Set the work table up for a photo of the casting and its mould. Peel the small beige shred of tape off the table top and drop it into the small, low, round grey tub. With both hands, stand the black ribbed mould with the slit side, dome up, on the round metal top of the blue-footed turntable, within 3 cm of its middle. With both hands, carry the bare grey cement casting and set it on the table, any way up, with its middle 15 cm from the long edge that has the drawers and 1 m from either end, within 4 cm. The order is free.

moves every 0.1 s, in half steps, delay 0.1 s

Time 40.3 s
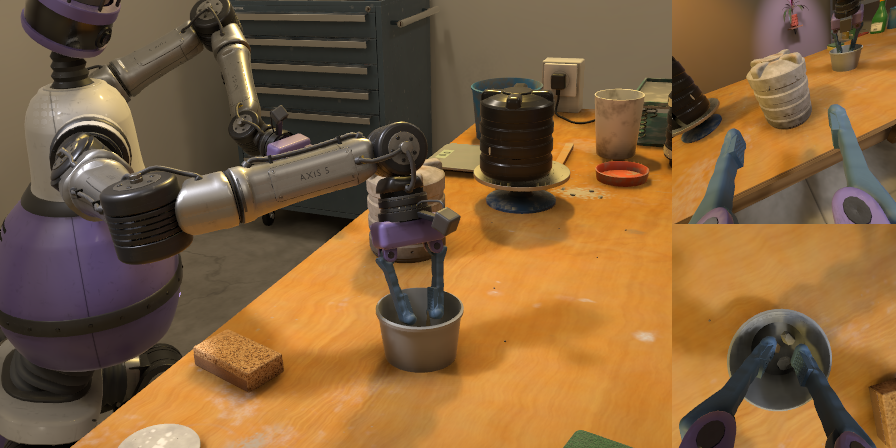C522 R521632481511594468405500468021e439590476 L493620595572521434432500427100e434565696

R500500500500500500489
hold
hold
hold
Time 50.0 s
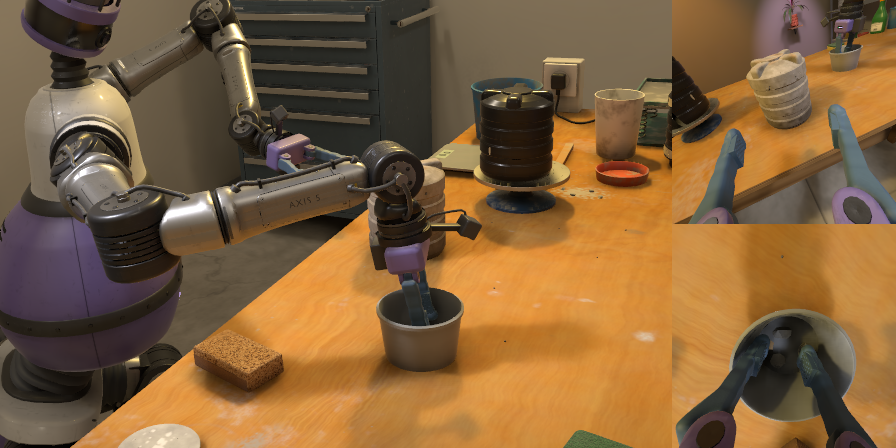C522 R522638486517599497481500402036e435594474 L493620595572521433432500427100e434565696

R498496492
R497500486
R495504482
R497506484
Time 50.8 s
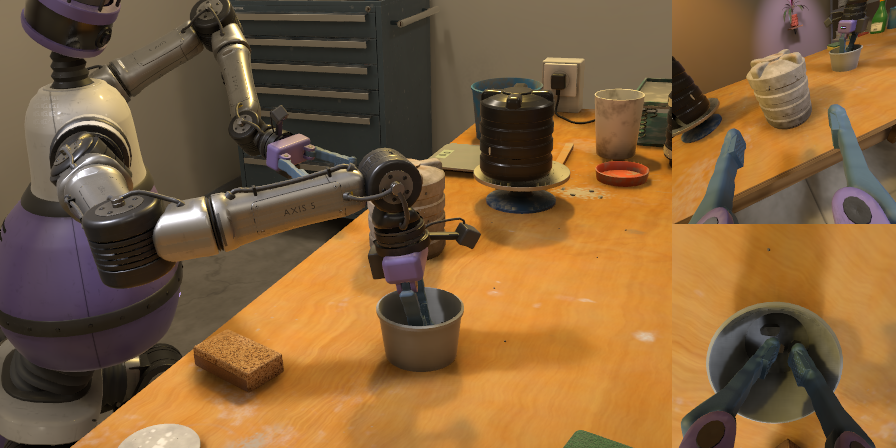C522 R521639482517599497481500402013e433595473 L493620595572521433432500427100e434565696

R500508506
R502506510
R503506512506500498500
R503508512512500497500
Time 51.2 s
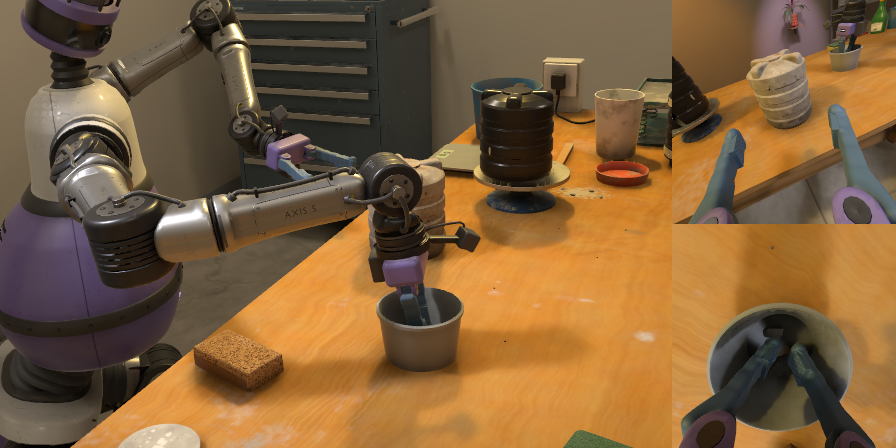C522 R522641483517599497481500402013e433595473 L493620595572521433432500427100e434565696

R501510512516500497500
R502508510520500497500
R502508508522500495500
R502508508522500495500
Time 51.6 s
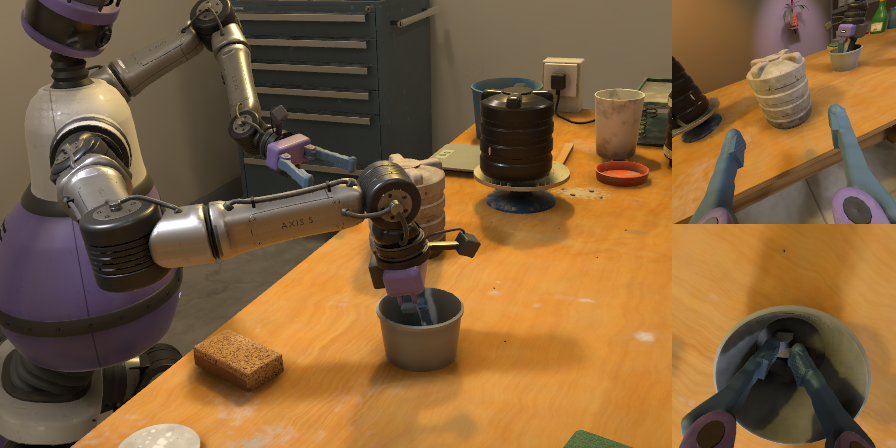C522 R522643486519598510481514403013e432596473 L493620595572521433432500427100e434565696

R502508506514500497500
R500512502508500500500
R500512500504500500500
hold
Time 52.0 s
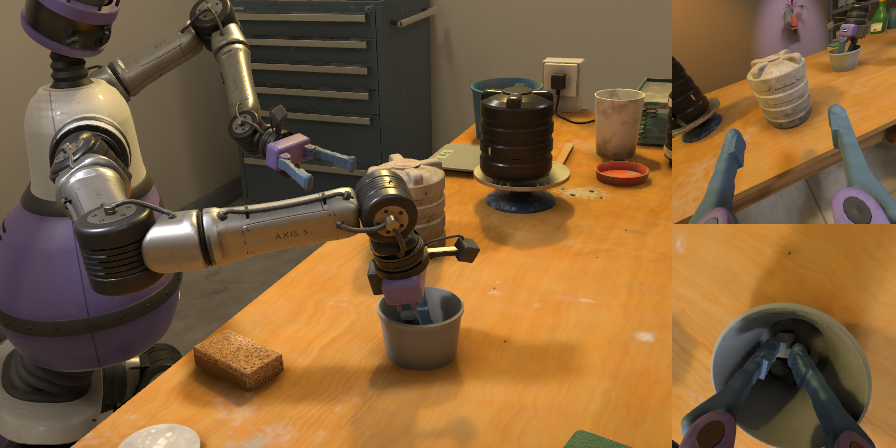C522 R522643487522596520482524405013e431597472 L493620595572521433432500427100e434565696

hold
R500512502500500502507
R500510504500500502514
R500510506
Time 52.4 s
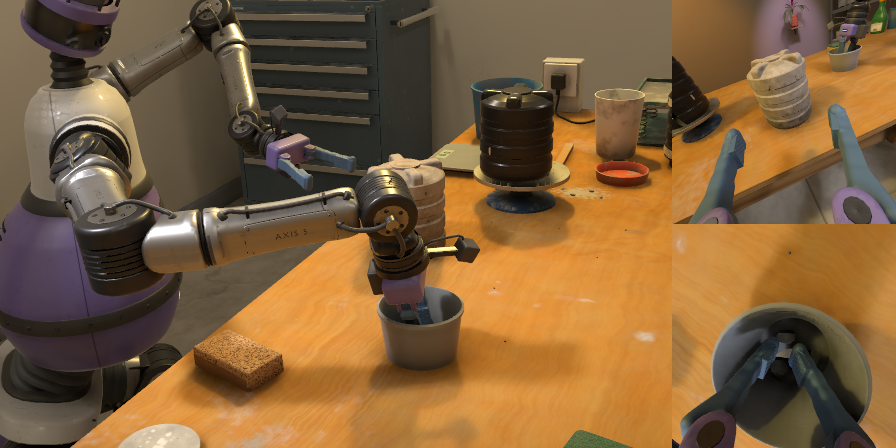C522 R522643487521596520482524405023e431597472 L493620595572521433432500427100e434565696

R500510502500500500500
R500510502
hold
R500510502
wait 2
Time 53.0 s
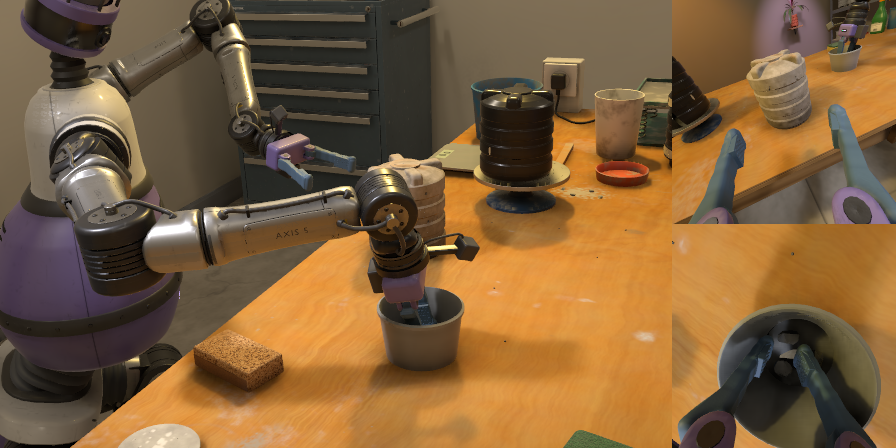C522 R523643488522596519482523404027e431597472 L493620595572521433432500427100e434565696

R500506502
R500504502
R500502502
R500500500
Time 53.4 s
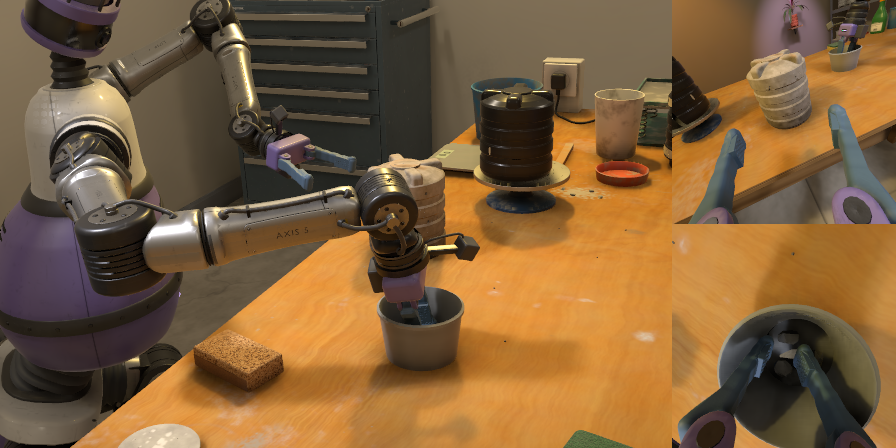C522 R523643488522596519482523404027e431597472 L493620595572521433432500427100e434565696

R500498500
R500494500
R500490500
R500486500
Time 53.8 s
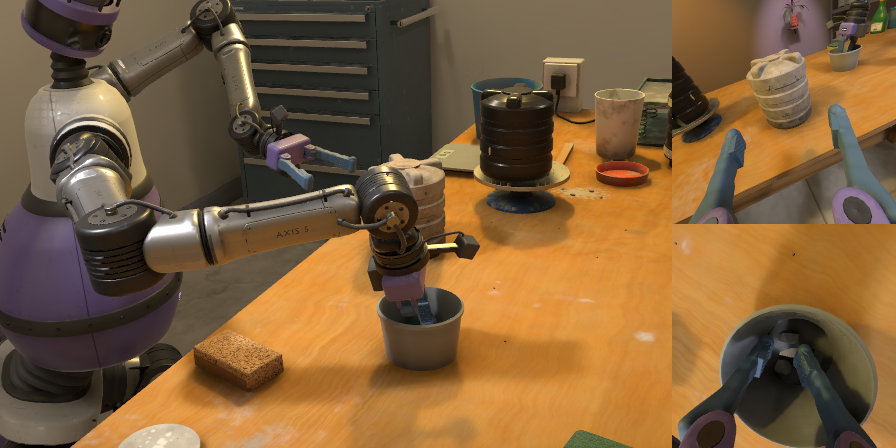C522 R522642488521596520482524405027e431597472 L493620595572521433432500427100e434565696

R500482500
R500478500
R500484500
hold
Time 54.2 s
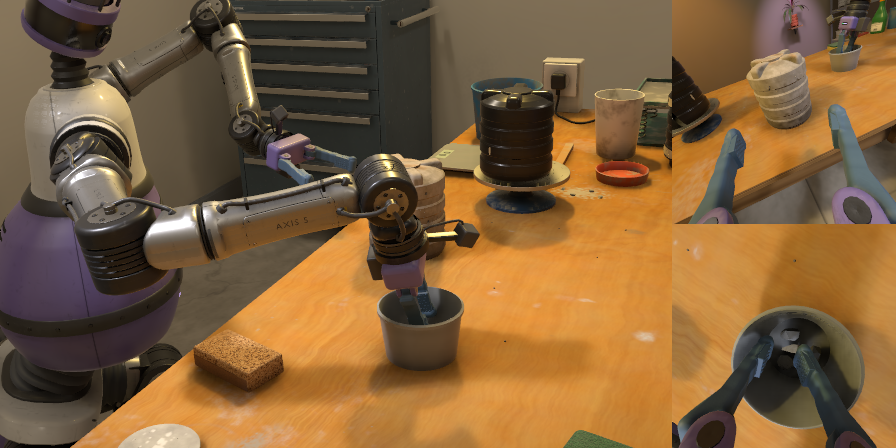C522 R522638488522596520482524405027e431597472 L493620595572521434432500427100e434565696

hold
hold
R500478500
R498452498
R496436498
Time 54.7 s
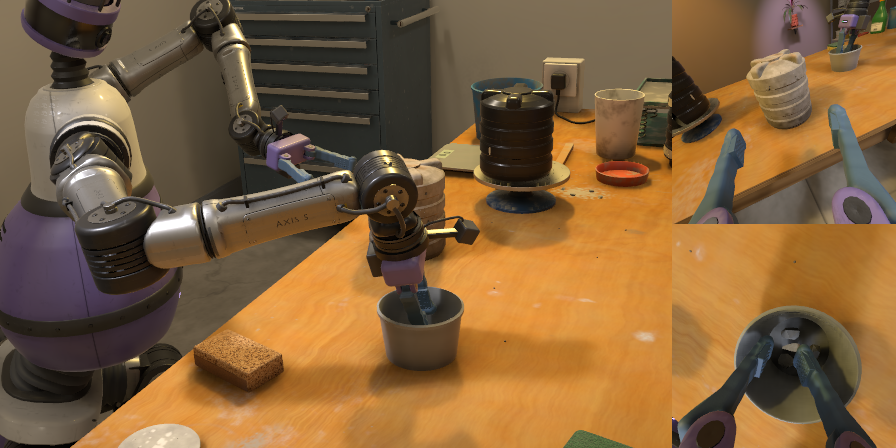C522 R522636488522596520482524405027e432596473 L493620595572521434432500427100e434565696

R494432500500500500526
R480430509
R461426520500500500540
R447428527500500500540
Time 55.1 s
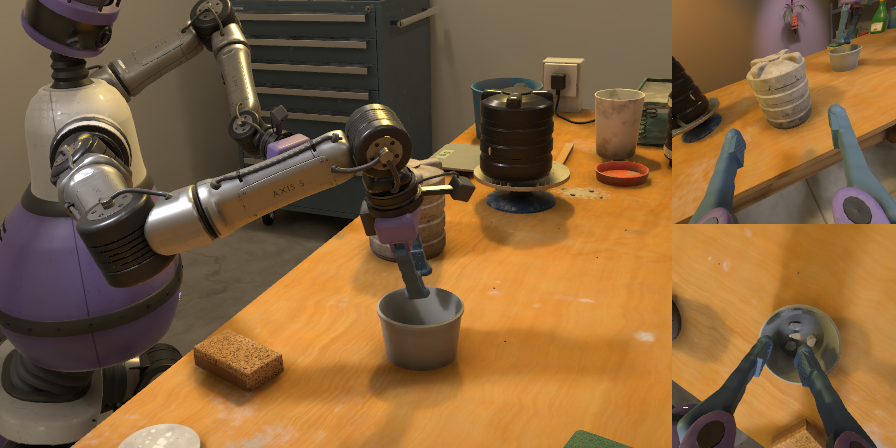C522 R520621488522596520482524405037e432594473 L493620595572521433432500427100e434565696

R444434531500500502538
R455448528
R467464518
R484482509
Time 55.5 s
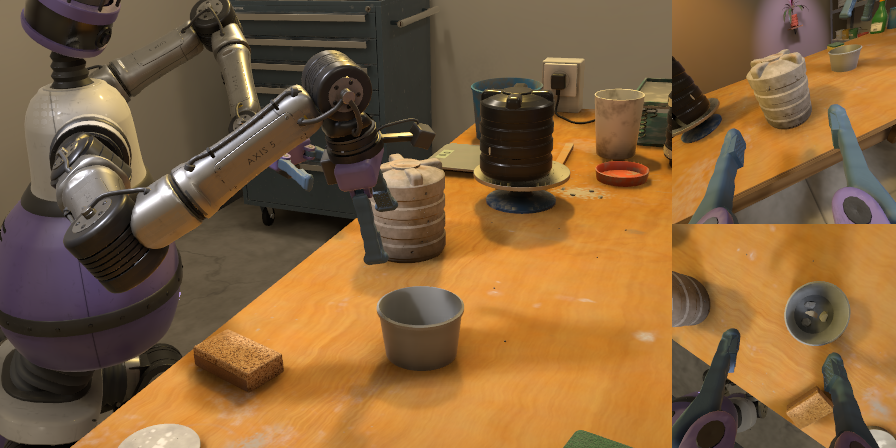C522 R509606495522596519482523405100e430595472 L493620595572521433432500427100e434565696

hold
hold
R500502500
hold
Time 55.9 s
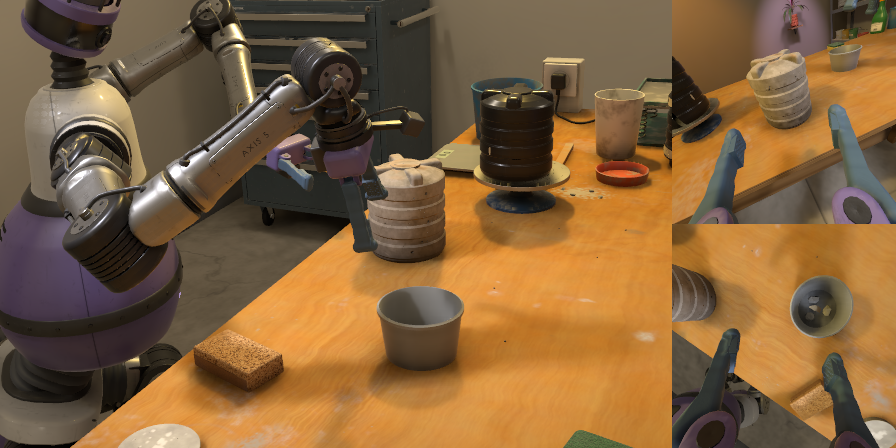C522 R507604496521596520482524405100e430595472 L493620595572521433432500427100e434565696

hold
hold
hold
hold
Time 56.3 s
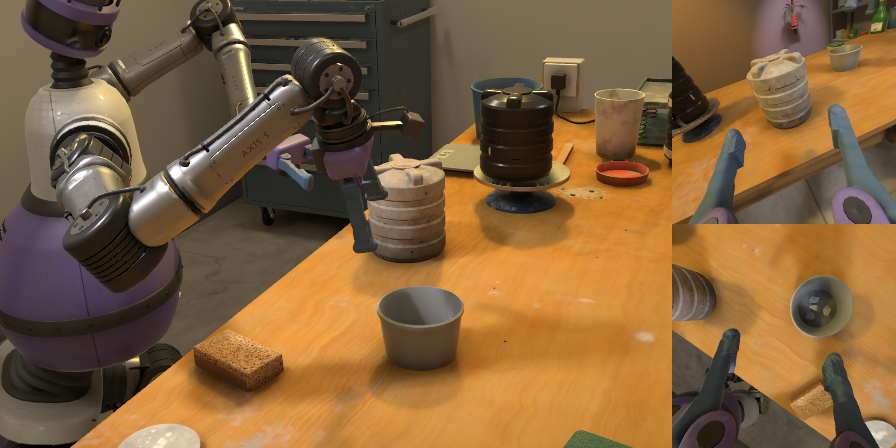C522 R507604496521596520482524405100e429595472 L493620595572521434432500427100e434565696

hold
hold
hold
hold
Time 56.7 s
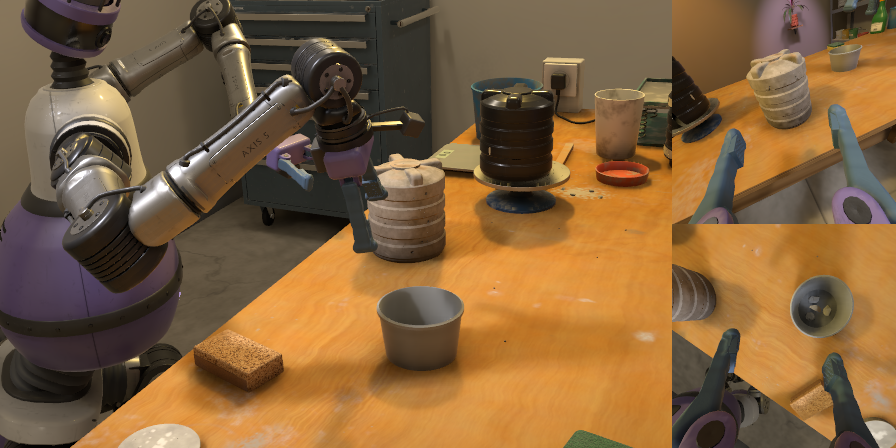C522 R507604496521596520482524405100e429595472 L493620595572521434432500427100e434565696

done
